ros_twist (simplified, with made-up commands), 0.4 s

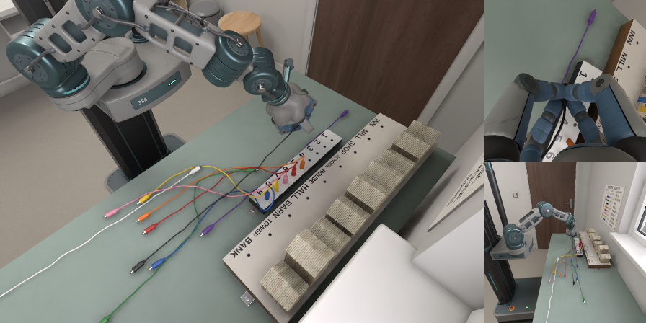R 567 232 837, 16 52 -84, 94 -33 -2, 6, tips 0 -10 153, 8 0 152, 0 15 155, -16 0 156. Camera 841 -270 1404, -43 41 -80, 74 68 -5

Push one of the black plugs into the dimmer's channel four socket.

twist: {linear: {x: 0.003, y: -0.019, z: 0.009}, angular: {x: -0.49, y: -0.05, z: 0.50}}
gripper: {position: 0.000}
thumb: {thumb_x: 0.000, thumb_y: 0.000, thumb_z: 0.000}
index: {index_x: 0.000, index_y: 0.000, index_z: 0.000}
middle: {middle_x: 0.000, middle_y: 0.000, middle_z: 0.000}
ring: {ring_x: 0.000, ring_y: 0.000, ring_z: 0.000}
